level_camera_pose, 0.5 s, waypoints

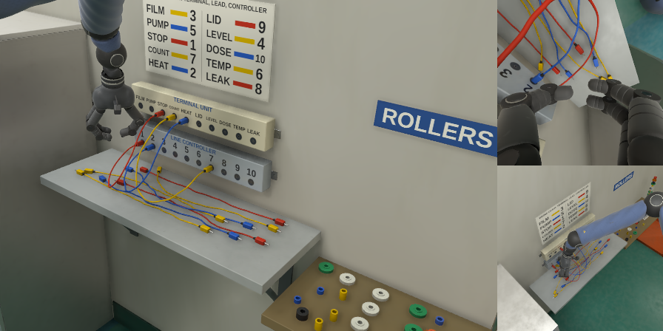R -361 551 1310, -9 97 25, -95 -1 -30, 22, tips 0 -23 158, 15 22 160, -15 22 160. Base. Camera 697, 2 43 90, 100 -5 0
R410638577491597525405499470022t500500500i500500500m500500500 B500500500

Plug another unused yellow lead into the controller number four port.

R390656579466593515434488426022
